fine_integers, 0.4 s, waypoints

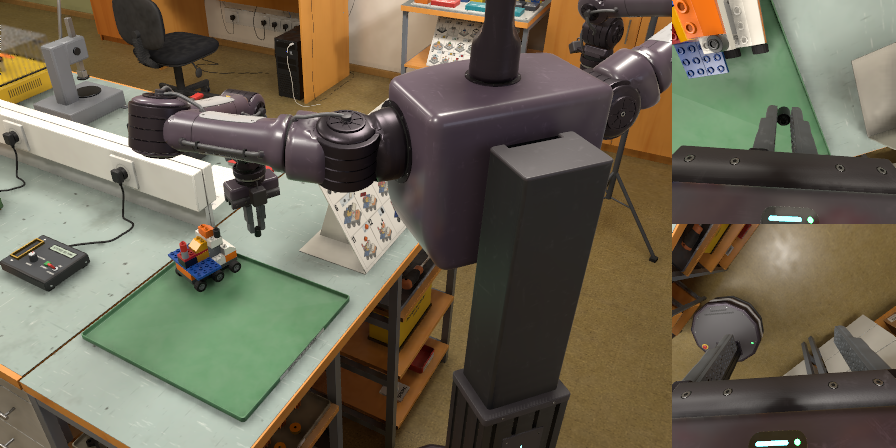R 389 -475 302, 0 0 -100, 0 -100 0, 110. L 452 309 155, 0 0 -100, 20 -98 0, 14. Base. Camera -724 498 970, 78 -25 -57, -32 -95 -3
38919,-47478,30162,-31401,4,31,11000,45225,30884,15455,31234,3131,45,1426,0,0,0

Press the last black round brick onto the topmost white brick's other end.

38921,-47467,30160,-31407,3,47,11000,51513,37607,18005,31284,2892,25,25,-6,8,2
